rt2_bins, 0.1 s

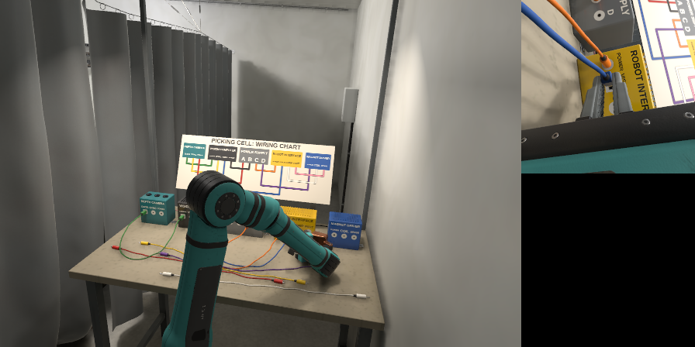R 580 -330 63, 87 49 -2, 2 1 100, 13. Base. Camera -642 -194 721, 95 -1 -31, 0 -100 3

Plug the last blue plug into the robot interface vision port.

0 128 128 128 128 128 128 255 128 128 128
